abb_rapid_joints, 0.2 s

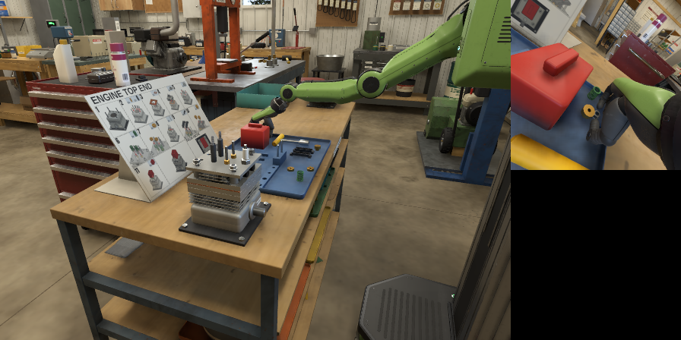R joints 49 -3 37 -46 -3, 740 -114 821, 6 1 -100, 99 8 6, 13, tips 17 27 106, 17 67 108, 6 43 74, -10 40 66. Torso joints 716. Base. Camera 235 1005 1240, 39 -82 -42, -91 -42 -1
MoveAbsJ [48.8,-3.1,37.2,-45.7,-3.1], vmax, fine, tool0;
g_MoveTo 13.0;
Set_thumb [17.0,27.3,106.2];
Set_index [17.2,67.3,107.8];
Set_middle [6.2,43.2,74.3];
Set_ring [-10.2,40.3,65.8];
Set_torso [716.1];
Set_base [0.0,0.0,0.0];

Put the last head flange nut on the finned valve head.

MoveAbsJ [48.9,-3.1,36.8,-45.3,-3.1], vmax, fine, tool0;
g_MoveTo 12.7;
Set_thumb [16.9,27.0,106.6];
Set_index [16.9,67.5,108.1];
Set_middle [6.2,43.3,73.8];
Set_ring [-9.9,40.3,65.4];
